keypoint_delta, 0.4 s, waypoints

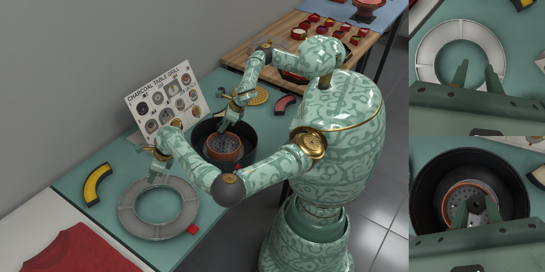R 76 1008 1180, -42 91 8, 17 0 99, 33. L -186 990 888, -38 93 5, 11 -1 99, 34. Base. Camera 1130, 0 67 74, 100 0 0

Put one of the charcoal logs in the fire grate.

R499519501503500532492500467 L500500500 B500500500
